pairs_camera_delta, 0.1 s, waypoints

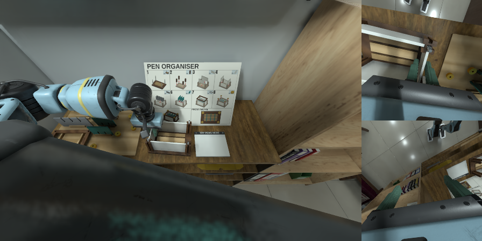R 366 64 181, 0 60 80, -97 -21 15, 110. L -127 56 551, 0 60 80, -100 -7 5, 18. Base. Head 15 53. Camera 543, 0 -60 -80

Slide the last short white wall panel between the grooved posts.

R: position x=+0 y=+0 z=+0 | L: position x=+0 y=-19 z=-26 | base forward=+0 left=+1 turn_left=+0.0 | head pan=-0.6 tilt=+0.0
